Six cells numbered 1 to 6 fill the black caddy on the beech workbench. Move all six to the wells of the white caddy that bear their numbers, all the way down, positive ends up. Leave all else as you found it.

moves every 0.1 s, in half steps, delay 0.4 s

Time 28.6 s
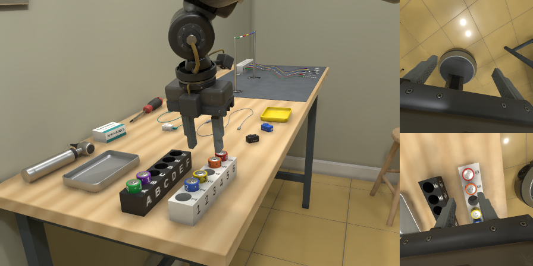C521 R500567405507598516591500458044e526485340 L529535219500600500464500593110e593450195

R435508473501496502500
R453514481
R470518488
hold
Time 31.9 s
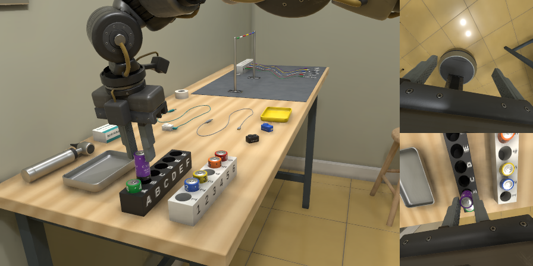C521 R473564393506599516592500461025e528490351 L529535219500600500464500593110e592450195

R537532474499504498500
R516544492
R506544498499502498500
R501526497
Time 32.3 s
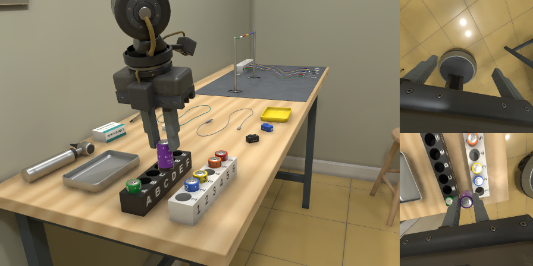C521 R487557382506599516591501459025e526479326 L529536219500600500464500593110e593450195

hold
hold
hold
hold
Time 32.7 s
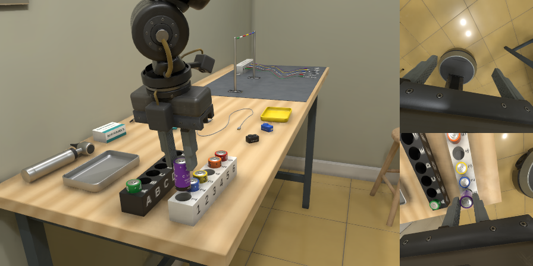C521 R492565379507599515590500457025e524483319 L529536219500600500464500593110e593450195

R500506500
R499512498
R500516500
R498520501
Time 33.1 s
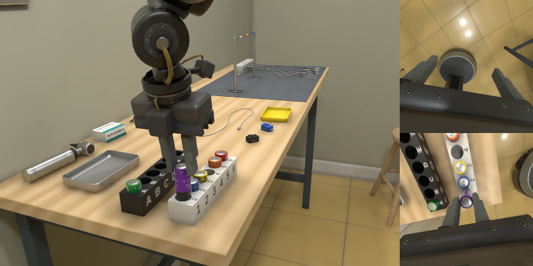C521 R492566379508599516590500457025e524484319 L529535219500600500464500593110e593450195

R500530500
R500536500
R500534500
R502526499
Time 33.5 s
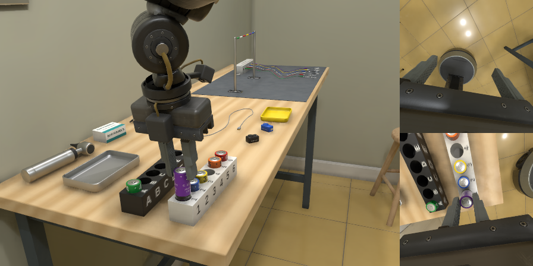C521 R492568378508599515590500457025e523485319 L529536219500600500464500593110e593450195

R502514499
hold
hold
R500500500
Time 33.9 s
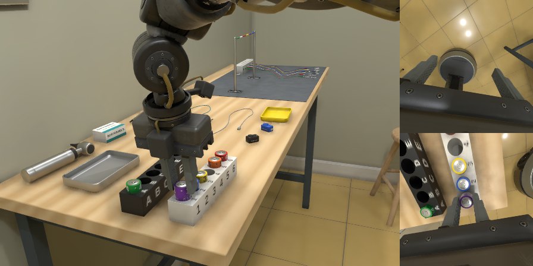C521 R492575379508598515590500457025e522489319 L529536219500600500464500593110e593450195

hold
R500500500500500500510
hold
hold
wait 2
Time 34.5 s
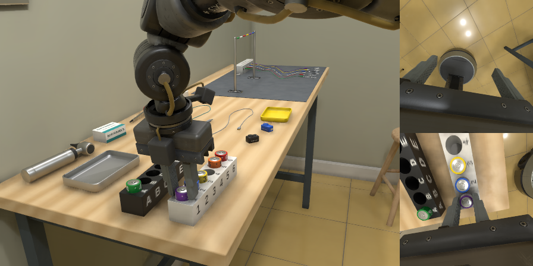C521 R492576379508599515590500457025e522491319 L529536219500600500464500593110e593450195

hold
R498476501500500500509
R492456503500498500500
R468450512
R442460521500496500500
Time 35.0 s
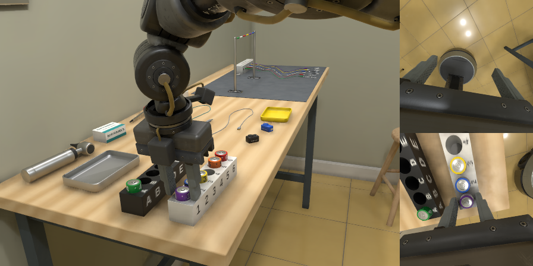C521 R492577379507599515590500457035e522491319 L529536219500600500464500593110e593450195

R419482530500496500500
R412504533500496500500
R429514526500496500500
R453516517
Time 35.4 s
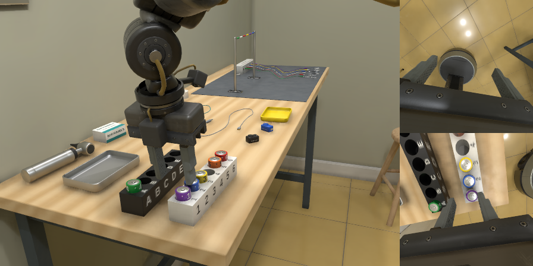C521 R487568380507598516591500458044e523487321 L529535219500600500464500593110e593450195

R477510508
hold
hold
hold
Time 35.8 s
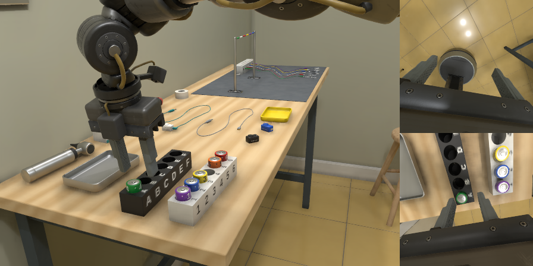C521 R472569386508598516592499461044e525491342 L529536219500600500464500593110e593450195

hold
R500518500499500503500
R499534498
R499534498
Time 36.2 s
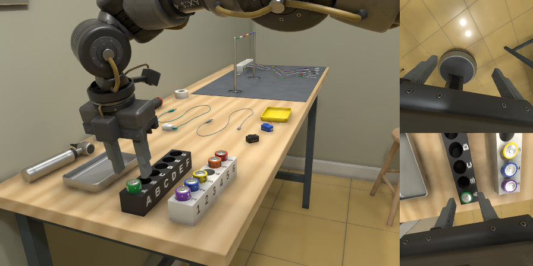C521 R470570386507598516592500461044e525494347 L529535219500600500464500593110e593450195

R497524499
R500512500
hold
hold
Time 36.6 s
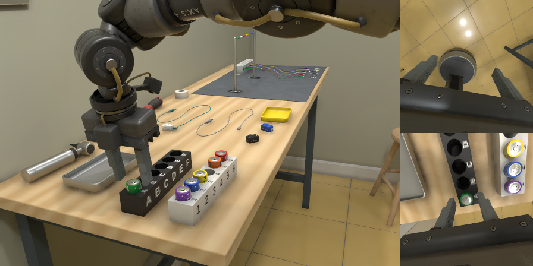C521 R470574386506599516592500461044e524496346 L529535219500600500464500593110e593450195

R500498500500498500460
R500498500500498500460
R500500500500500500460
R500500500500500500461
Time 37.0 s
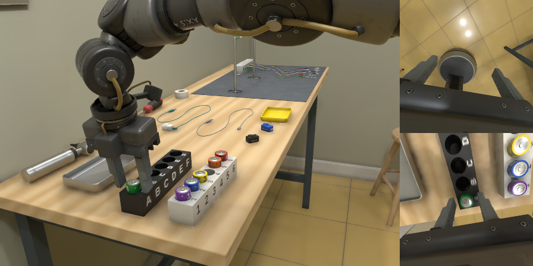C521 R470577386506599516592500461044e524498346 L529535219500600500464500593110e593450195

hold
hold
hold
hold
